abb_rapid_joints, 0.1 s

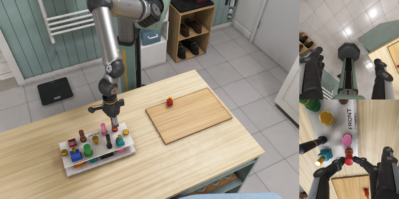R joints 37 135 -86 92 -50 34 -65, 43 -755 129, -1 1 -100, -58 81 1, 15, tips 0 -17 144, 23 89 140, 0 16 146, -23 82 144. L joints 143 10 -118 97 -67 49 -96, 484 29 315, 0 0 -100, 0 -100 0, 126, tips 0 76 145, 23 -74 147, 0 -74 147, -23 -74 147. Torso joints 725. Base. Camera 378 -1441 1122, -16 65 -75, 97 24 0
T_ROB_R: MoveAbsJ [36.5,135.2,-85.6,92.0,-50.3,33.7,-64.9], vmax, fine, tool0;
T_ROB_R: g_MoveTo 15.5;
T_ROB_R: Set_thumb [0.0,-17.4,143.9];
T_ROB_R: Set_index [23.0,88.7,140.2];
T_ROB_R: Set_middle [0.0,15.8,145.6];
T_ROB_R: Set_ring [-23.0,82.1,143.8];
T_ROB_L: MoveAbsJ [142.9,10.1,-118.4,96.8,-66.8,49.5,-96.3], vmax, fine, tool0;
T_ROB_L: g_MoveTo 126.1;
T_ROB_L: Set_thumb [0.0,75.7,144.9];
T_ROB_L: Set_index [23.0,-74.1,146.5];
T_ROB_L: Set_middle [0.0,-74.1,146.5];
T_ROB_L: Set_ring [-23.0,-74.1,146.5];
Set_torso [724.8];
Set_base [0.0,0.0,0.0];

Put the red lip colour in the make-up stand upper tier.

T_ROB_R: g_MoveTo 14.8;
T_ROB_R: Set_thumb [0.0,-18.4,144.0];
T_ROB_R: Set_index [23.0,89.2,140.2];
T_ROB_R: Set_middle [0.0,16.8,145.5];
T_ROB_R: Set_ring [-23.0,81.7,144.0];
Set_base [0.0,0.1,0.0];
